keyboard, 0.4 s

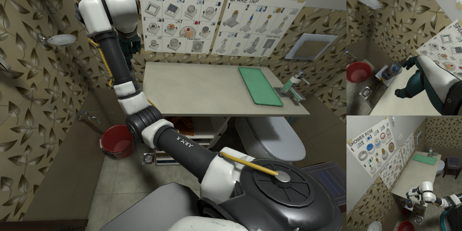R -159 287 503, 0 100 0, -24 0 97, 71, tips 15 4 124, 24 90 126, 7 90 125, -10 41 66, -22 39 59. Base. Head -34 45. Camera 474, 6 78 62, 100 -8 0

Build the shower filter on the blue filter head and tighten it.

esc
